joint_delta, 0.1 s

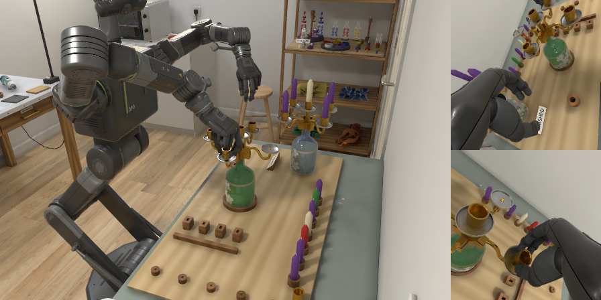R joints 139 33 -132 124 74 -52 94, 443 -112 1026, -1 5 -100, 100 3 -1, 19, tips 15 29 124, 25 62 126, 6 63 125, -10 42 56, -22 42 51. L joints 135 78 -120 124 108 -59 -7, 377 257 1057, 0 0 -100, -64 77 0, 45, tips 15 -16 124, 24 -76 125, 6 -77 125, -10 -40 66, -22 -39 59. Torso joints 287. Base. Camera 805 -1046 1571, -32 82 -48, 93 36 -2

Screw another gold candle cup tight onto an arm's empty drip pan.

R449431578453573289738486t502517494i497490496m500490496r500500500l501499501 L501501500500501499499499t500500500i500500500m500500500r500500499l501500500 B500500500
